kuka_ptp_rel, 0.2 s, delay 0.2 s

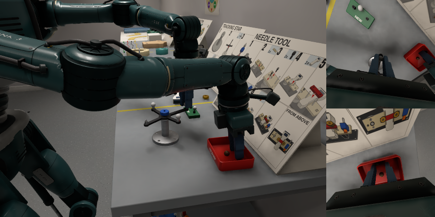R joints 74 14 -82 47 -109 76 -146, 632 -141 21, 14 0 -99, 0 -100 0, 26. L joints 89 9 -98 68 -87 82 -91, 529 11 95, 0 -1 -100, 50 -86 1, 13. Torso joints 434. Base. Camera 424 -627 361, 5 91 -40, 100 -7 -4

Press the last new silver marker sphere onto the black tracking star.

R: PTP_REL {A1 -0.01, A2 -0.08, A3 0.01, A4 -0.17, A5 0.02, A6 -0.02, A7 -0.09}
L: PTP_REL {A1 -0.03, A2 -0.04, A3 0.00, A4 -0.11, A5 0.01, A6 0.01, A7 -0.07}
L: GRIP(26.4)
